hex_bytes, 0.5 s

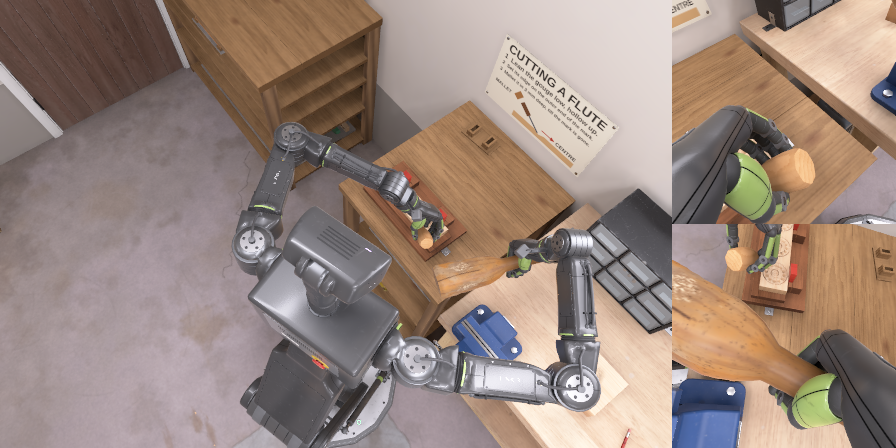R 425 1197 404, -11 89 -43, -24 40 88, 0, tips 14 47 120, 21 49 125, 4 44 122, -12 47 122, -27 48 108. L 229 1292 544, 1 89 -45, -94 -14 -30, 30, tips -2 -23 122, 22 -66 125, 5 -70 125, -12 -72 122, -27 -67 109. Base. Camera 2278, -2 91 42, 100 2 0

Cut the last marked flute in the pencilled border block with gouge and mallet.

7D192580D7CB7F58B3FFF80B8167E980281C8188008008008008008008008008007D27F48007FD80A800DC183E7F87FE8008008008008008008027ED7F88008008008058037FF
